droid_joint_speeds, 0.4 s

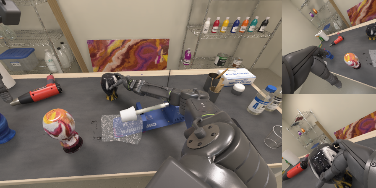R joints 36 56 -48 65 33 7 114, 669 -430 122, 71 66 -25, 68 -73 2, 81, tips 12 -23 96, 17 104 93, 3 107 93, -11 106 92, -24 100 76. L joints 150 10 -115 99 -69 68 -101, 458 -38 436, 0 0 -100, -100 0 0, 81, tips 13 10 103, 18 -89 104, 3 -90 105, -11 -90 102, -24 -88 86. Torso joints 689. Camera 109 -65 606, 49 -56 -67, -75 -66 0

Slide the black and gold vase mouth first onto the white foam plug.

[0.04, -0.06, -0.03, -0.07, -0.01, 0.01, -0.01, 0.00, 0.000, -0.005, -0.002, 0.000, 0.000, 0.002, 0.000, 0.003, 0.000, 0.000, -0.010, 0.007, 0.001, -0.007, 0.008, 0.00, 0.00, 0.00, 0.00, 0.00, 0.00, 0.00, 0.00, 0.000, 0.000, 0.000, 0.000, 0.000, 0.000, 0.000, 0.000, 0.000, 0.000, 0.000, 0.000, 0.000, 0.000, 0.000, 0.000]
